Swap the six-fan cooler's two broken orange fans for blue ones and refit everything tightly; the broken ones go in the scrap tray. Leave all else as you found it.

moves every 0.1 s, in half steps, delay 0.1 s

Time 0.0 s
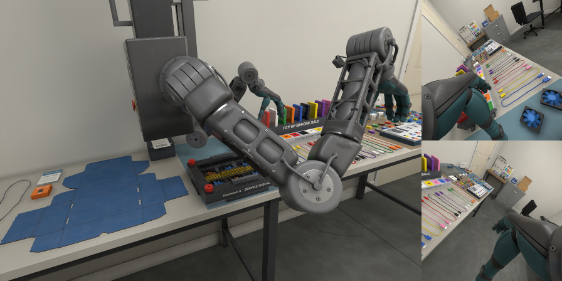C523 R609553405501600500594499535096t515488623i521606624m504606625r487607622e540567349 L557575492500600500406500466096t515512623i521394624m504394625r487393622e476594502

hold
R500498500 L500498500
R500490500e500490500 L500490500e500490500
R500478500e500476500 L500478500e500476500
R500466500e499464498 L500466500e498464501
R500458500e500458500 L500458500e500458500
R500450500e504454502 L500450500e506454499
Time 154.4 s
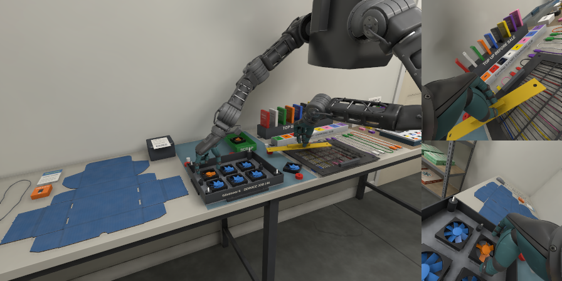C523 R487612450500600499406500466045t515506625i515588626m506544574r490540566e550534535 L591604485500600504511504401007t514465624i523443625m506442625r490457556e649548390

R500516500
hold
R500502500
hold
hold
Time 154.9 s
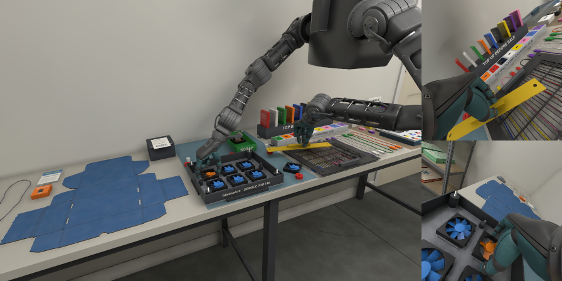C523 R487614450500600499406500466045t515506625i515588626m506544574r490540566e550534534 L591604485499600504511504401007t514465624i523443625m506442625r490457556e649548390

hold
Re511514498
R502502499e521524497
Re525528495
Re525526495
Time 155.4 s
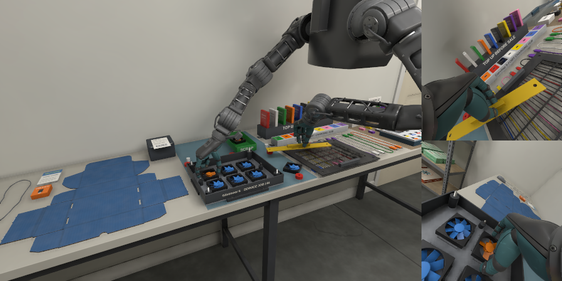C523 R487614450500600499406500466045t515506625i515588626m506544574r490540566e554538534 L591604485500600504511504401007t514465624i523443625m506442625r490457556e649548390

Re524524493
R503502501500500500500e525522490
Re526522489
Re527520487
R502502499e528516484
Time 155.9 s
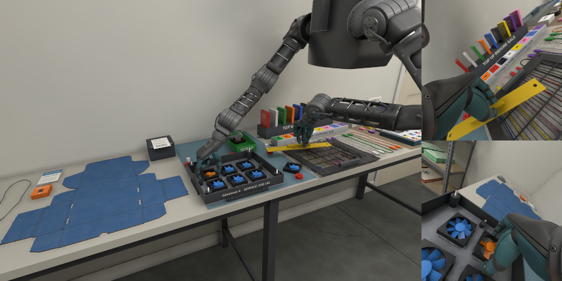C523 R486614450500600499406500467044t515507625i515588626m506544574r490540566e561544531 L591604485500600504511504401007t514465624i523443625m506442625r490457556e649549390

Re525512483
hold
Rt500498500
hold
Rt501497499
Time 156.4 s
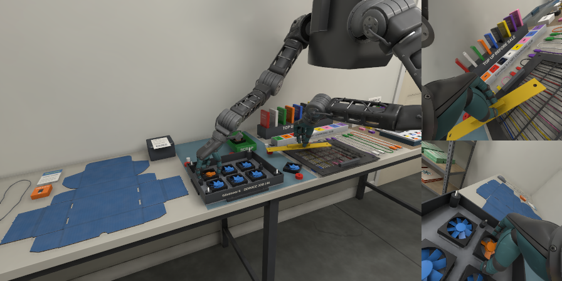C523 R486614450500600499406500467044t515507624i515588626m506544574r490540566e564545529 L591604485499600504511504401007t514465624i523443625m506442625r490457556e649549390

hold
Rt500503500i500496500
Rt500505500
Ri500496500
Rt500501500i500499500
Rt501507500i501493500m500500499r500500499
Rm500500497r500501498
Ri501492500r500500497
R501502502t500507500m500500497r500500497e491496505
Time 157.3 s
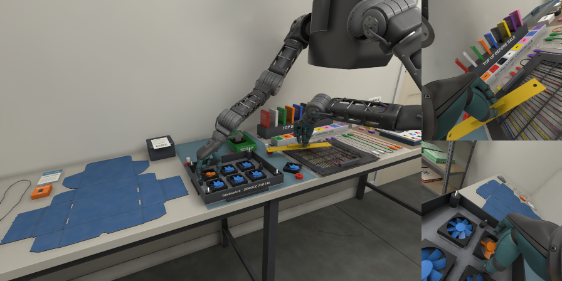C523 R486614450500600499406499467037t515511624i515584626m506544571r490541564e564545529 L591604485499600504511504401007t514465624i523443625m506442625r490457556e649548390

R501492502t500508500i500493500r500500498e485496513
R499464503i500492500m500500498e477496525
R496436505500502500500t500509499i500491499r500501499e468494537
R491418517500508500500t501510499i501490499m500500498r500501498e456486548
R489426537500520500500t501512499i501489499m500500498e453480555
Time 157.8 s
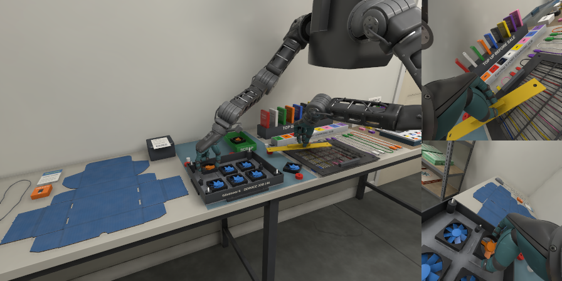C523 R486603452500600499405499469036t515512624i515583625m506544569r490541561e557543537 L591604485499600504511504401007t514465624i523443625m506442625r490457556e649549390

R486454564499534498500t501513499i501487499m500500498r500501498e456480560
R484486583501544497500t501514499i501486499m500500498e462480561
R481508594502550499500t501515498i501485499m500501498r500501498e477492552
R479516595500552500500t501517498i502484499m500501498e495506542
R481522594500552500500t501518497i502483498m500501498r500500498e504514535
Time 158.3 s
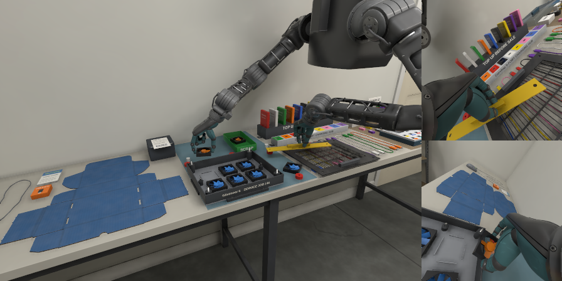C523 R482599473500600499400500508035t515513624i515583625m506545565r490543558e549541552 L591604485499600504511504401007t514465624i523443625m506442625r490457556e649548390

R482522593502550499500
R482518589502548499500
R484516576500542500500
R489512557500530500500i501482498m500500499r500501499
R492508535502518499500
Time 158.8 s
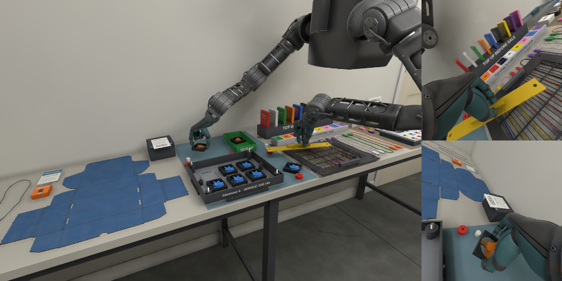C523 R477603495500600499412501548036t515513624i516582625m507545564r490543556e551544559 L591604485500600504511504401007t514465624i523443625m506442625r490457556e649549390

R495502515
hold
R500500500
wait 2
B499500500
B494499500
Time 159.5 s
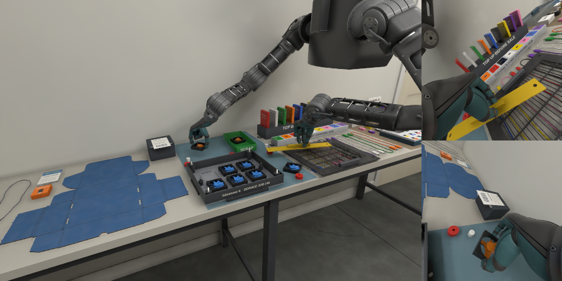C523 R477604496500600499413500549036t515513624i515582625m507545563r490543556e551544559 L591604485499600504511504401007t514465624i523443625m506442625r490457556e649549390

B483496500
B470493500
B457490500
B448488500
B442487500
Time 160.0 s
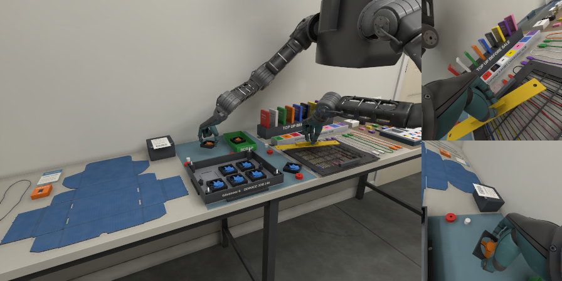C523 R493604502500600500413501549036t515513624i515582625m507545563r490543556e568544565 L608604491500600504511504401007t514465624i523443625m506442625r490457556e665549396

B439486500
B440486500
B444488500
B452490501
B463491501
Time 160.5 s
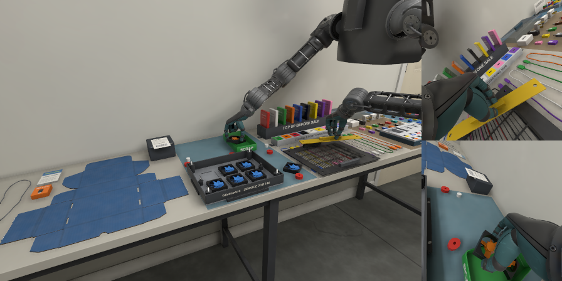C523 R526604513501600499413501549036t515513624i515582625m507545563r490543556e597544575 L640604502500600504511504401007t514465624i523443625m506442625r490457556e695549407

B476494500
B490498499
hold
hold
hold
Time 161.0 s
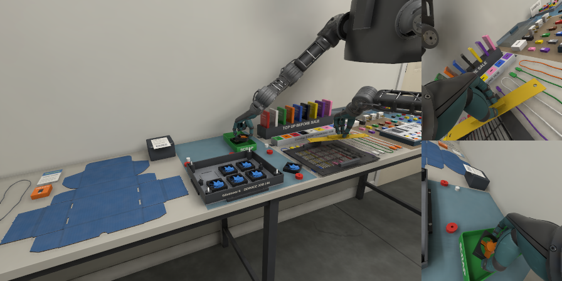C523 R528603515500600499413500549036t515513624i515582625m507545563r490543556e603544578 L643604504499600504511504401007t514465624i523443625m506442625r490457556e701549409

hold
hold
hold
hold
hold
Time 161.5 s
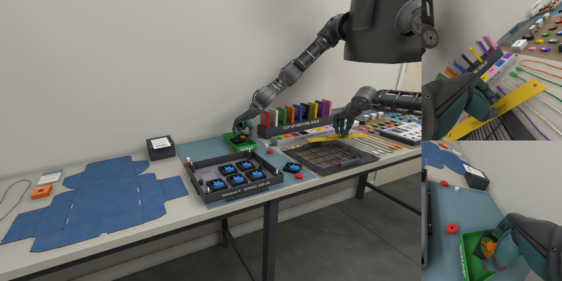C523 R529604515500600500413501549036t515513624i515582625m507545563r490543556e603544577 L643604504499600504511504401007t514465624i523443625m506442625r490457556e701549409

R504524495503490501500
R507548492506482503500
R506556494505486501500
R503548498501494502500
R500532500
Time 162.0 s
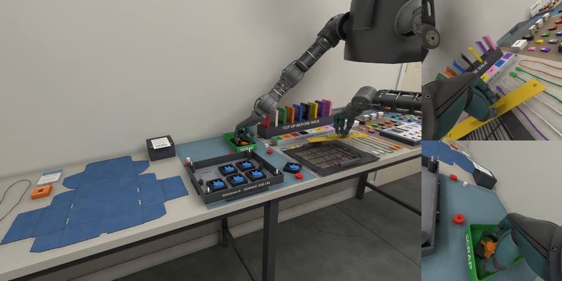C523 R530615514499600503409498541035t515513624i515582625m507545563r490543556e605546575 L643604504499600504511504401007t514465624i523443625m506442625r490457556e701549409

R500520500
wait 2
Rt504519498i501483498
hold
Rt504514499i501487499
Rt501505500i500496500
Rt500499500i500501500
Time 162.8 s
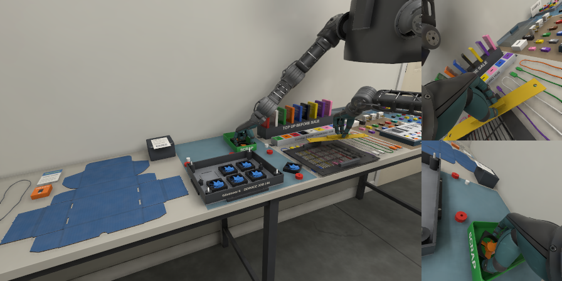C523 R529615514499600502409499541037t514512624i515583625m507545563r490543556e605546575 L643604504499600504511504401007t514465624i523443625m506442625r490457556e701549409

Rt500497500i500503500
Rt500495500i500504500
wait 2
R505510501t500495500
hold
Rt500494500
R509506499
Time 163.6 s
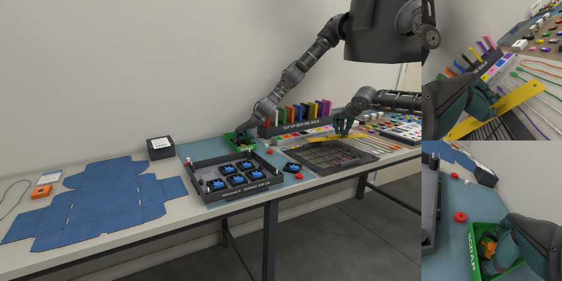C523 R529615514499600502409498541041t513510623i515587625m507545563r490543556e605546575 L643604504499600504511504401007t514465624i523443625m506442625r490457556e701549409

R512482489t500494500
R515452475503498501500t500495500
R519424457500490500500t500499500i500499500e486486504
R526420446500480500500t501501500m500499502r500499502e485484506
R539442436500466500500m500499503r500499503
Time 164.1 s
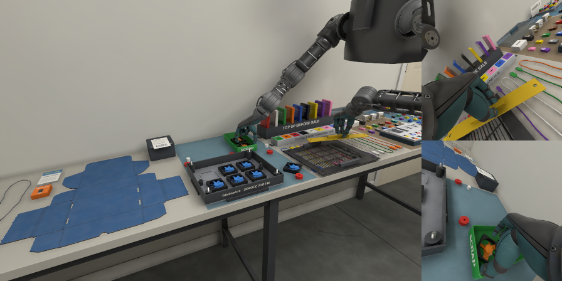C523 R533604507499600502407498536046t513504624i515587625m507545563r490543556e603544575 L643604504499600504511504401007t514465624i523443625m506442625r490457556e701549409

R548472431499454498500t501502501m500499506r500498506
R551492429499450498500m500499507r500498506
R551498429499448498500m500500506r500499505
R552500426499448498500t501501500m500500504r500499504
R552500426499448498500m500500503e497494490
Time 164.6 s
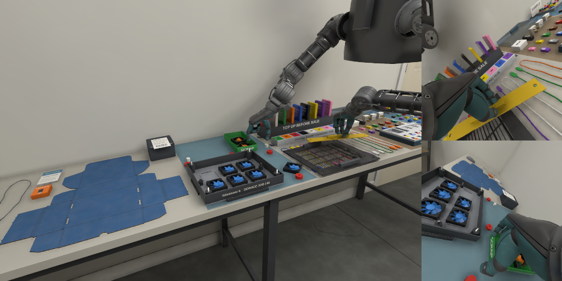C523 R546598489499600502400499494043t514506624i515586625m507544572r490541564e604545575 L643604504500600504511504401007t514465624i523443625m506442625r490457556e701549409

R551500429499448498500e495492487
R549498430499448498500e495492484
R550500427499448498500e497492479
R551500429497450499500e498490476
R547500438497450499500
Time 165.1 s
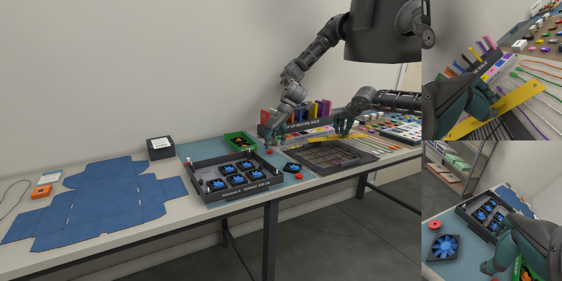C523 R561599468499600501417500444043t515507624i515586625m507543574r490540566e603542570 L643604504500600504511504401007t514465624i523443625m506442625r490457556e701549409

R543500450499450498500
R537510460499452498500
R530520469499458498500
R519530482499474498500e494490490
R510532490500488500500e490486490
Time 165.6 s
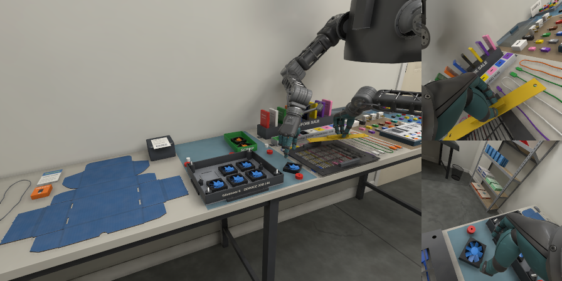C523 R570602458500600500443500418043t515507624i515586625m507543574r490540566e602540566 L643604504500600504511504401007t514465624i523443625m506442625r490457556e701548409

R502524496e494492494
R500512500e499498498
hold
hold
R500502500
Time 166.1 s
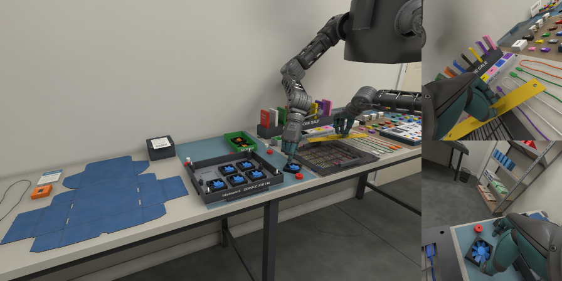C523 R571606457500600500445500416043t515507624i515586625m507543574r490540566e601539565 L643604504499600504511504401007t514465624i523443625m506442625r490457556e701549409

hold
R502504499t500497500i500503500
R501518497499502498500
R501536495i500503500
R502538496
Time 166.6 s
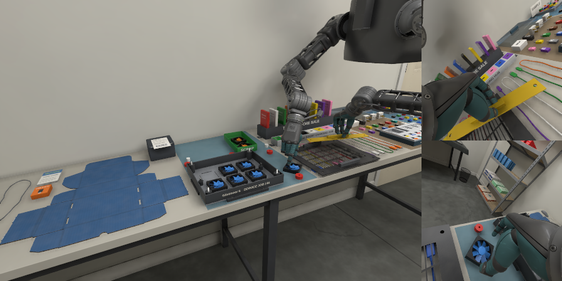C523 R571609457501600500444500417046t515505624i515589625m507543574r490540566e603540563 L643604504499600504511504401007t514465624i523443625m506442625r490457556e701549409

R503532498498500501500
R500524500
R498516501
R500508500
hold
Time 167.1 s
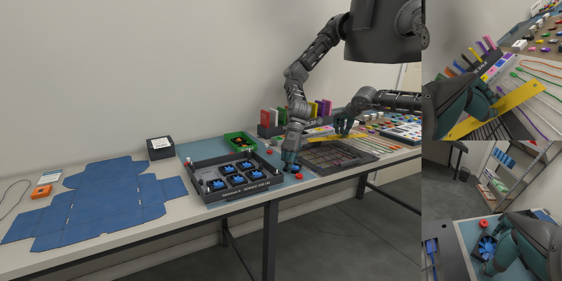C523 R571616456500600499444500417047t515504624i515590626m507543574r490540566e605542562 L643604504499600504511504401007t514465624i523443625m506442625r490457556e701549409

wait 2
Rt500505500i500496500
hold
Rt500505500i500496500
Rt500504500i500496500
Rt500504500i500496500
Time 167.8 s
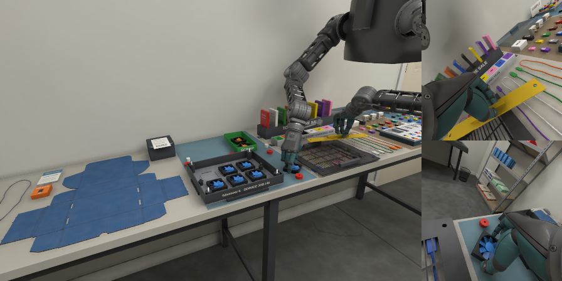C523 R571616456500600499444500417039t515510624i515585626m507543574r490540566e605542562 L643604504500600504511504401007t514465624i523443625m506442625r490457556e701549409

Rt500504500i500495500
Rt500501500i500498500
Rt501508500i501492500m500500498r500500499
Rt501515499i502485499m500500497r500500497
Rt501518498i502483498m500500497
Rt501518498i501482498m500500497r500500497
Rm500500497r500500497
Rm500500497
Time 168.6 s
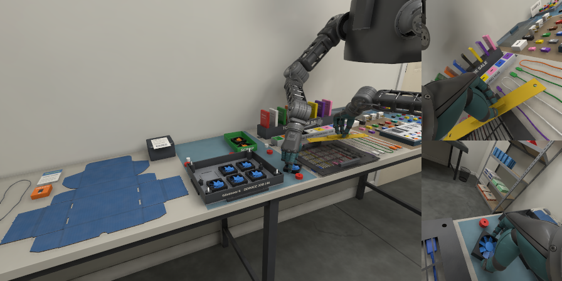C523 R571616456500600499444500417035t515512625i515582626m507543570r490540562e605542562 L643604504500600504511504401007t514465624i523443625m506442625r490457556e701549409

Rm500500497r500500497
R500484500
R496454500500502500500m500500497r500501497
R478432506500512500500
R450430517500526500500m500500497e474472515
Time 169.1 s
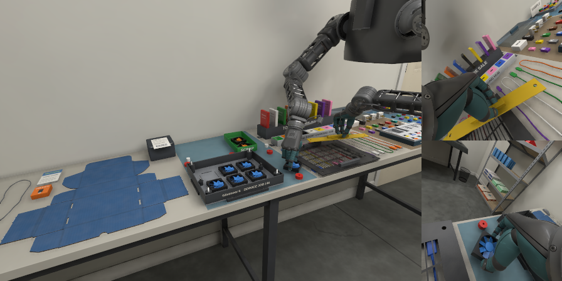C523 R569607457500600499441499419035t515512625i515582626m507544565r490541557e603540564 L643604504499600504511504401007t514465624i523443625m506442625r490457556e701549409

R426448529500540500500m500501498r500501499e467462507
R410474536502550499500e477468497
R405494536502552499500e491480484
R409500534500552500500m500501499r499501499e490474475
R420500530501544502500e492474474
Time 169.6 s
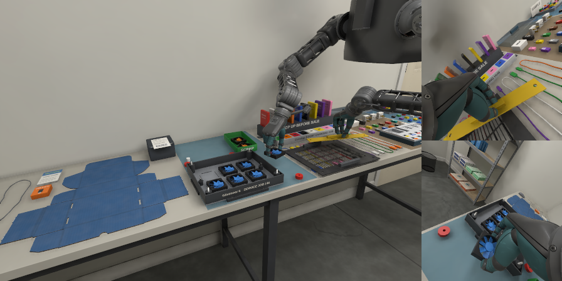C523 R547601466501600499413501451036t515512625i515582626m507545563r490542556e598533562 L643604504500600504511504401007t514465624i523443625m506442625r490457556e701549409

R441500522501532502500e497484479
R469502514500518500500
R489500504
R497500502501502502500
hold
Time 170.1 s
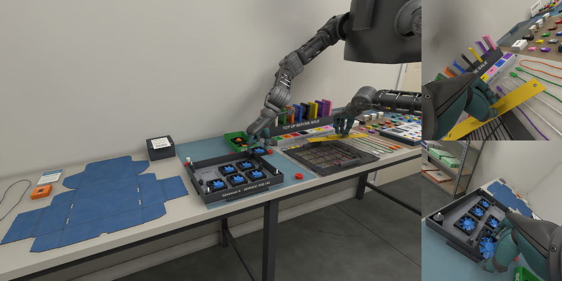C523 R538601469501600500406500465036t515512625i515582626m507545562r489543556e597530559 L643604504499600504511504401007t514465624i523443625m506442625r490457556e701549409

hold
B504501500
B513503500
B526506500
B539509500
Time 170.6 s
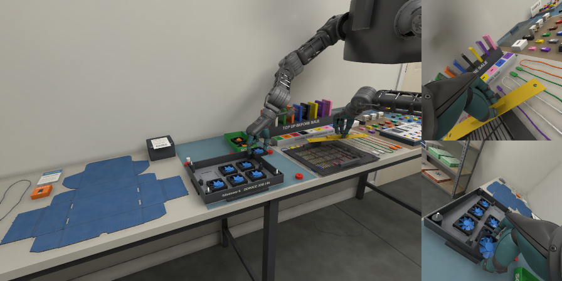C523 R534601467500600500406500465036t515512625i515582626m507545562r489543556e592531557 L639604502500600504511504401007t514465624i523443625m506442625r490457556e696549407

B550511500
B557513500
R497498499 B561514500
R499498498499500498500 B561514500
B557513500
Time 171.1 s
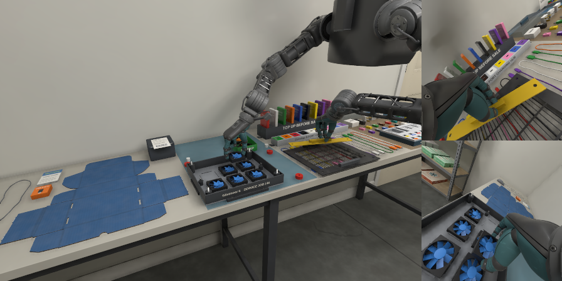C523 R505601456500600500406500465036t515512625i515582626m507545562r489543556e563530546 L609604491499600504511504401007t514465624i523443625m506442625r490457556e667549397

B550511500
B540509500
B528506500
B515503500
hold
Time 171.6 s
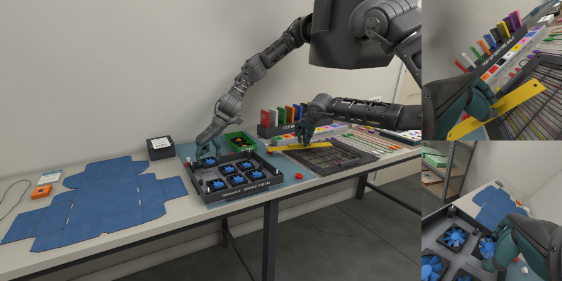C523 R486600450500600499406500465036t515512625i515582626m507545562r489543556e545530540 L590604485499600504511504401007t514465624i523443625m506442625r490457556e648549390

hold
hold
hold
hold
hold
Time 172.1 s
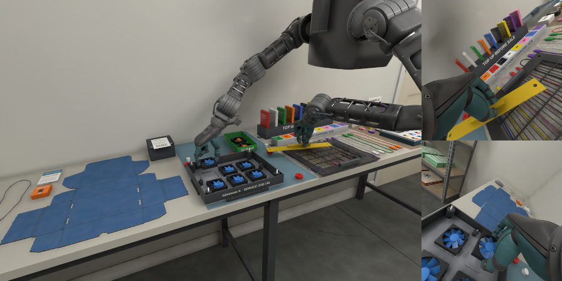C523 R486601450501600500406500465036t515512625i515582626m507545562r489543556e545530540 L591604485499600504511504401007t514465624i523443625m506442625r490457556e649549390

R500502500
R502510499
R504520500
R504520500501500502500
R500516500
